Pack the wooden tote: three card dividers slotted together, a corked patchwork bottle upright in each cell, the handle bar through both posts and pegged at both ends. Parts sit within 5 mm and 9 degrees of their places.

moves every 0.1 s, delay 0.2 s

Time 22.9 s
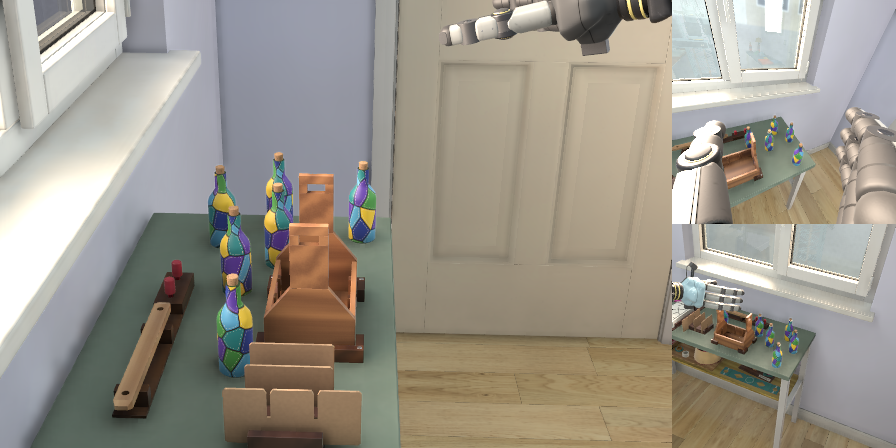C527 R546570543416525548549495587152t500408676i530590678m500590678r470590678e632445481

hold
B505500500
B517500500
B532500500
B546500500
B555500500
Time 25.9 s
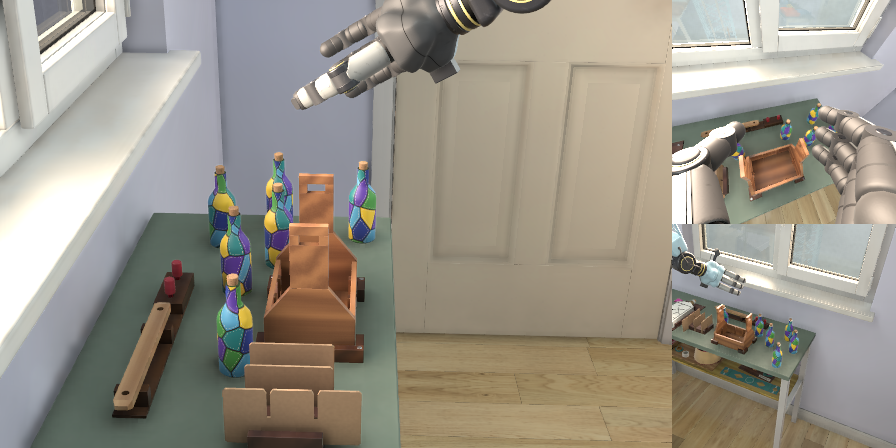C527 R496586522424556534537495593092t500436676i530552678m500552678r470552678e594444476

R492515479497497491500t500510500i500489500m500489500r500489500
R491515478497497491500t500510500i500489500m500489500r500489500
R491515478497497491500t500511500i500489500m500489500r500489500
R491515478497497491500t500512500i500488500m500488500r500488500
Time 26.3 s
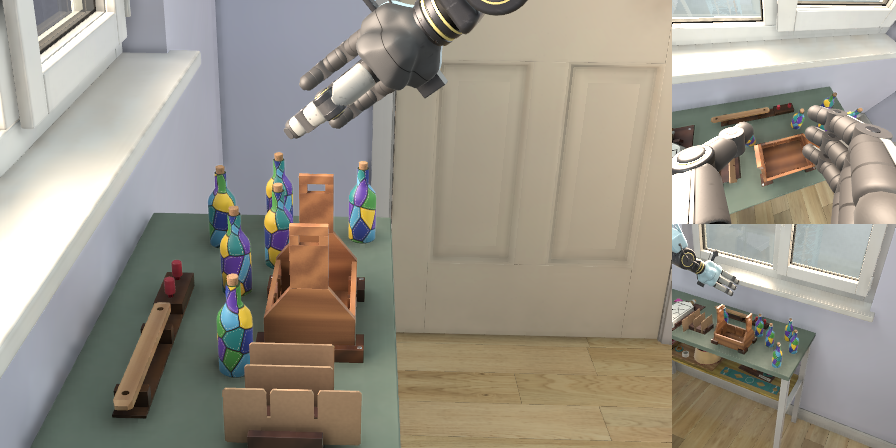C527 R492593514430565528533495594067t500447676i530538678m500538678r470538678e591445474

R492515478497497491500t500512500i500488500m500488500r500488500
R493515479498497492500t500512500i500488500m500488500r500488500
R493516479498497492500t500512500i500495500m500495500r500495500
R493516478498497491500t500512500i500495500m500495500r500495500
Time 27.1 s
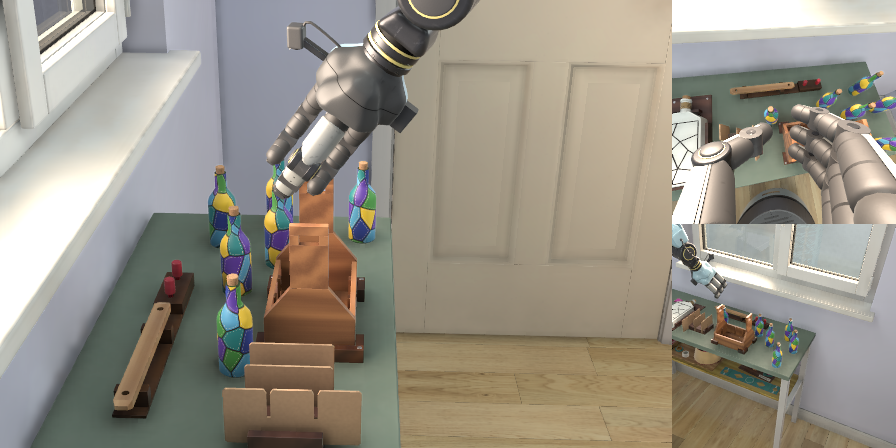C527 R486606495446582518524494597020t500474676i530518678m500518678r470518678e582450466

R495517478499497492500t500502500i500499500m500499500r500499500
R495517478499497491500t500503501i500502501m500502501r500502501
R495517478499497491500t500498501i500502501m500502501r500502501
R496517479499497492500t500505498i500498499m500498499r500498499
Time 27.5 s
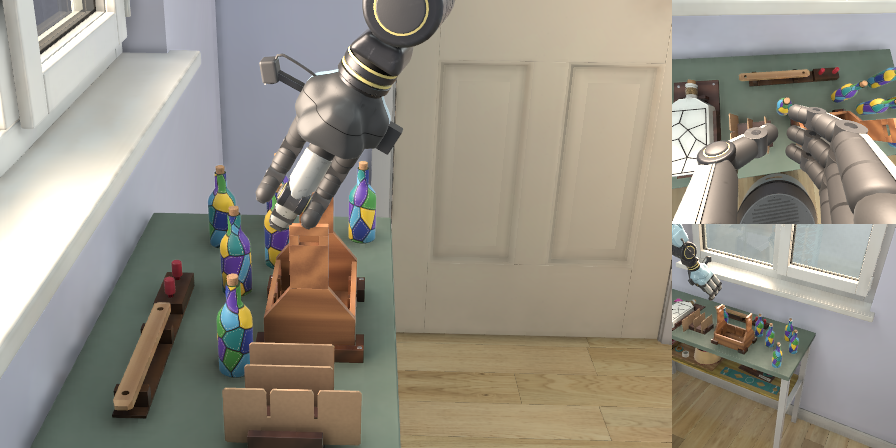C527 R484614486455588514519494598011t500480675i530514677m500514677r470514677e576454461

R496517479499497492500t500501500i500501500m500501500r500501500
R496518479499497492500t500501501
R496518480499498492500e484514491
R497518480499498492500
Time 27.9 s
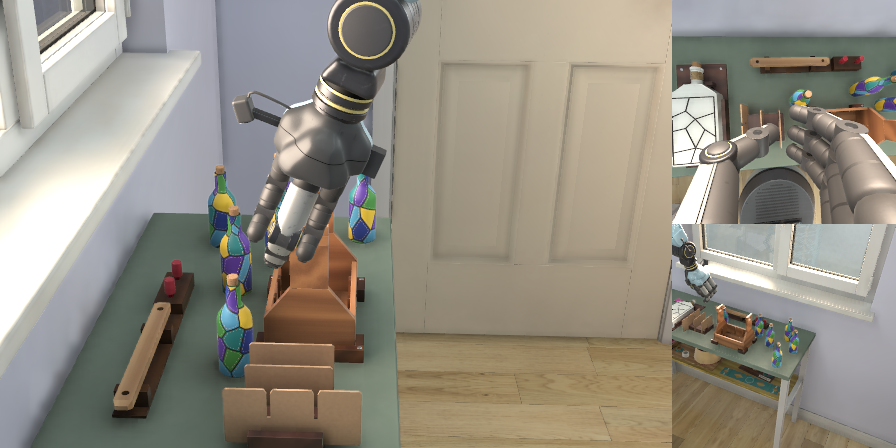C527 R482621477466593511514493599010t500482675i530515678m500515678r470515678e569459454

R497517480500498493500
R498517481500497493500
R498517482500497494500
R498515486499498494500
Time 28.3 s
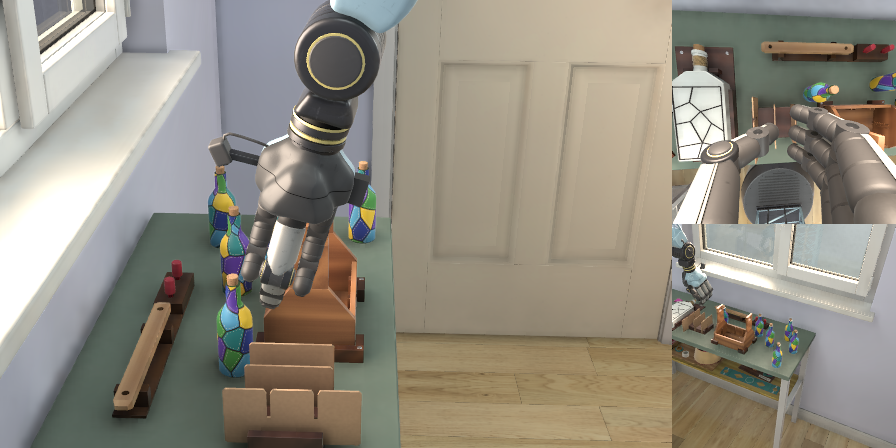C527 R481628469476596510510492599012t500481676i530516678m500516678r470516678e563465450

R499515486499498495500
R498513487500498495500
R499513488500499496500
R499512489500499496500
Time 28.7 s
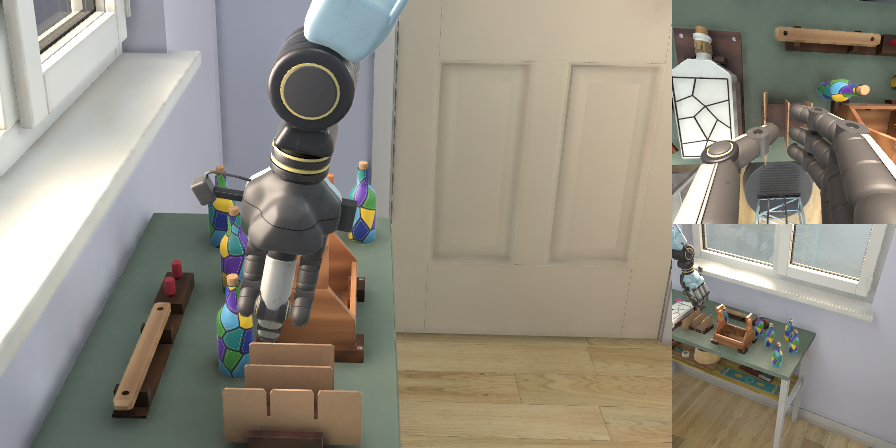C527 R481635463483598509506492600012t500481676i530516678m500516678r470516678e558471446

R500512490500499496500
R499511491500499497500
R500511492500499497500
R500510493500499498500
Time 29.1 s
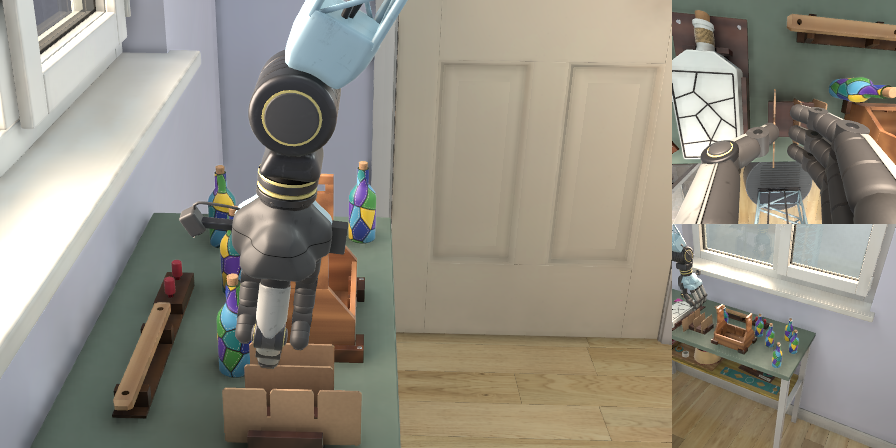C527 R480640458489599509504491600012t500481676i530516678m500516678r470516678e554476443

R500509494500499498500
R500509495
R500508497500499499500
R500505498500500499500
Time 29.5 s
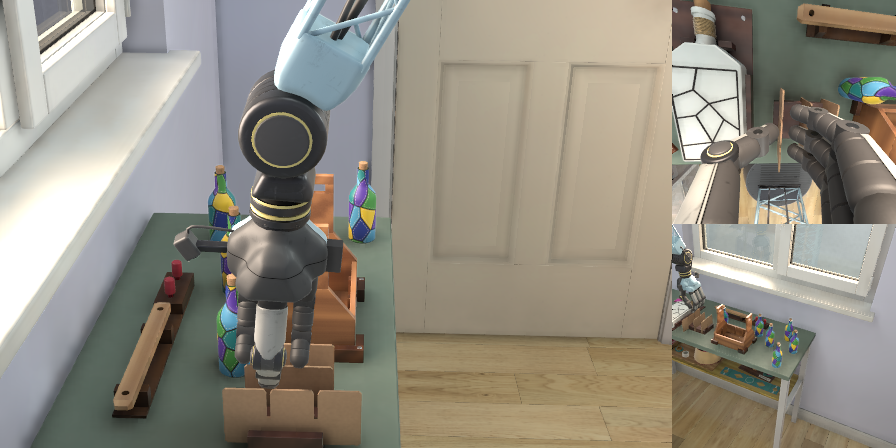C527 R480644455492599509503491600012t500481676i530516678m500516678r470516678e551480440

hold
hold
hold
R504504502
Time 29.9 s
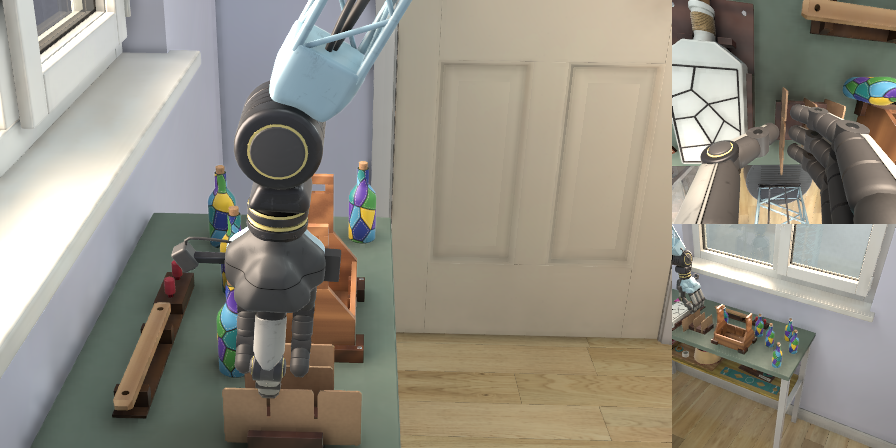C527 R480646455493599509502491600012t500481676i530516678m500516678r470516678e550482440

R507508503
R507513503499500500500
R504514502t500502500i500499500m500499500r500499500
R503513501t500505500i500496500m500496500r500496500
R501510500t500505500
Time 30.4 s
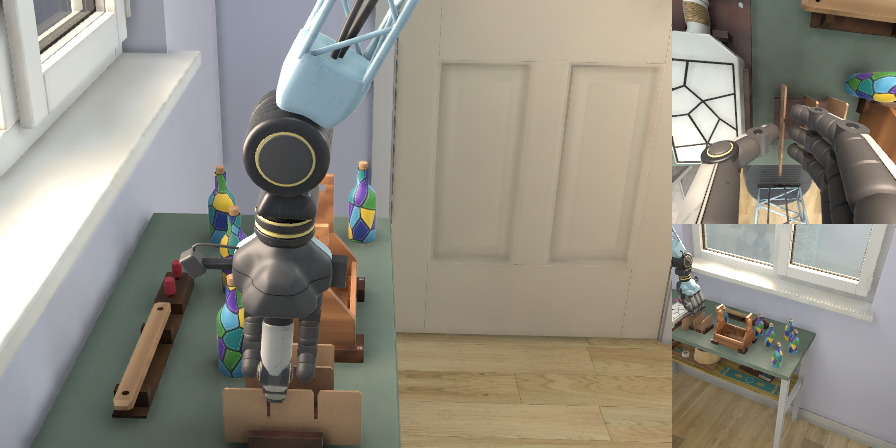C527 R482649455493599509502492600012t500481676i530516678m500516678r470516678e549483441

R500506500t500505500i500495500m500495500r500495500
Rt500505500i500495500m500495500r500495500
Rt500505500i500495500m500495500r500495500
Rt500501500i500499500m500499500r500499500
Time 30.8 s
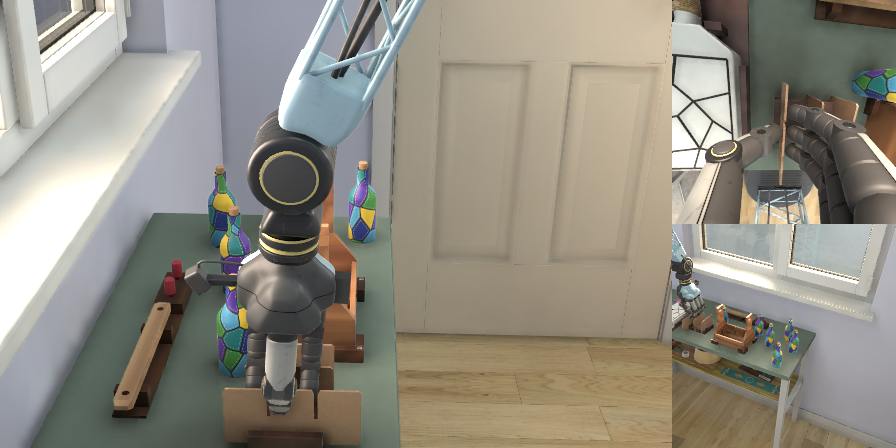C527 R483653456493599508502492600004t500486676i530513678m500513678r470513678e547485441

R501498500t500506497i500498499m500498499r500498499
R501491500t500511494i500495497m500496497r500496497
R500482500500501500500t500515493i500493497m500493497r500493497
R500474502500503500500i500493497
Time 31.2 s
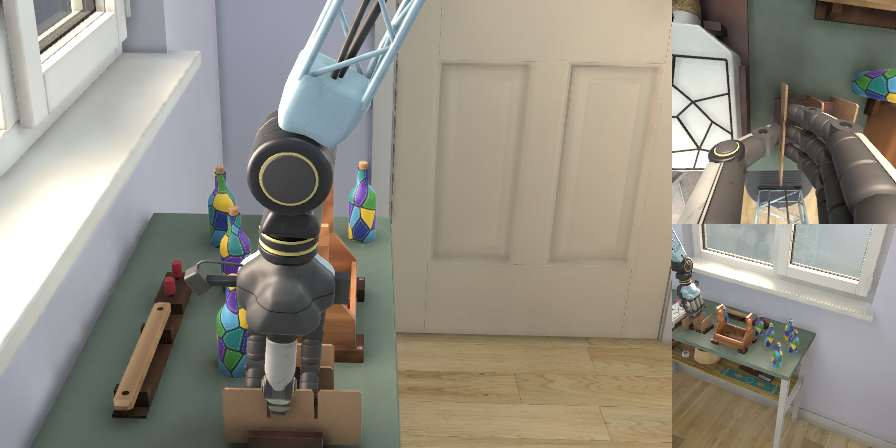C527 R483653456493599508502492600000t500487676i530511678m500510678r470510678e547485441

R500469504500506500500
R500463511500511500500m500493497
R500458516500516500500t500513494i500493497r500493497
R501458521500520500500e520478502
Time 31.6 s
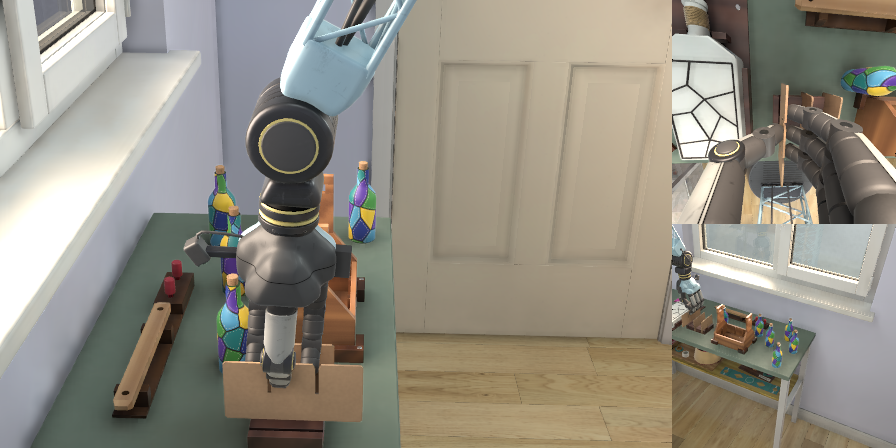C527 R483644456494599508507492599000t500489675i530510678m500510678r470510678e552479441

R502460523500521499500e518481502
R501463525501520499500e516485502
R501466526501520499500e514487501
R501470527500520500500
